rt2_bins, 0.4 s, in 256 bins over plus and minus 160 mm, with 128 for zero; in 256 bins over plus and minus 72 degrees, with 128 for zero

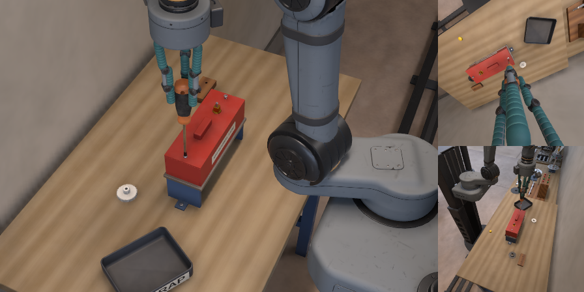R 467 -10 312, 1 0 -100, -26 97 0, 31. Base. Camera 70 694 1059, 28 -61 -74, -91 -42 0

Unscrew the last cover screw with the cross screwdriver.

0 128 127 128 127 128 213 216 128 128 128
